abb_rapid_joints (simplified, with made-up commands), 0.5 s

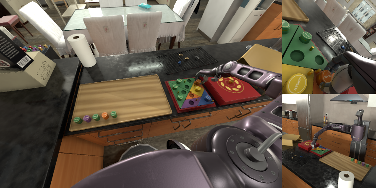R joints 83 89 -109 74 123 -33 -41, 415 -546 47, -1 0 -100, 99 11 -1, 26, tips 13 19 104, 20 57 105, 5 57 105, -9 35 47, -18 35 43. Torso joints 666. Base. Head -19 56. Camera 117 -27 545, 54 -18 -83, -32 -95 0
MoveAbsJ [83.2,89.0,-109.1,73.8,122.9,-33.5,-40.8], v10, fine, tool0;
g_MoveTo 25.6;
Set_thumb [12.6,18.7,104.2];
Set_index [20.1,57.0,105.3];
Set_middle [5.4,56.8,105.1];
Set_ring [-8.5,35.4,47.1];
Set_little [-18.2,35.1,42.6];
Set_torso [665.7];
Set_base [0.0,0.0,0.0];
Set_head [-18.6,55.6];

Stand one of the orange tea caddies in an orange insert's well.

MoveAbsJ [82.9,89.3,-109.2,74.4,122.9,-32.2,-41.1], v10, fine, tool0;
g_MoveTo 11.0;
Set_thumb [14.6,30.8,101.2];
Set_index [19.0,50.0,103.6];
Set_middle [5.1,50.1,103.0];
Set_ring [-8.6,35.5,46.9];
Set_little [-17.6,34.3,43.2];
Set_base [-0.1,-0.1,0.0];
